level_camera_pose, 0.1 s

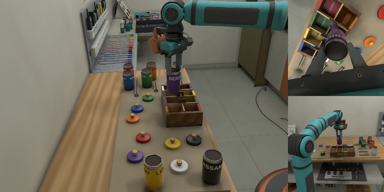R 100 396 967, 0 100 0, -69 0 -72, 50. Camera 1466, -2 47 88, 100 5 0
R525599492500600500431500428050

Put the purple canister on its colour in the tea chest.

R525604491500600500431501428040
